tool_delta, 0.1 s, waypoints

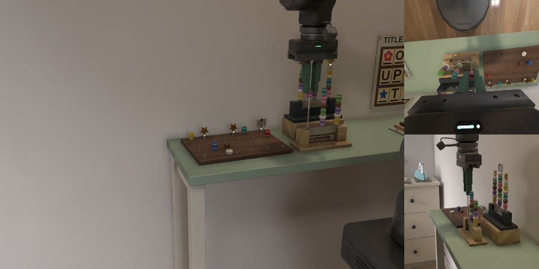R 268 261 1107, 0 100 0, -96 0 -28, 13. Camera 1262, 0 33 95, 100 1 0

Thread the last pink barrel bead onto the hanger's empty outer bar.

R501500532500500501496
